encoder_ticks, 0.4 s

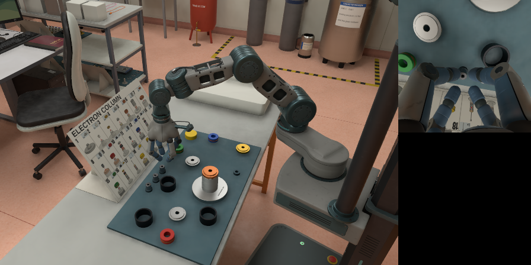R joints 19 -64 41 72 -1 67 -25, 549 286 105, -1 -1 -100, 33 94 -1, 26, tips 0 -23 158, 22 0 157, 0 22 157, -23 0 158. Torso joints 563. Camera -106 949 890, 48 -64 -59, -80 -60 0
2260,1319,2518,2870,2041,2813,1766,26,0,-23,158,22,0,157,0,22,157,-23,0,158,563

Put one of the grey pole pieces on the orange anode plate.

2269,1319,2585,2820,2052,2786,1780,27,0,-23,158,23,0,158,0,23,158,-23,0,158,566
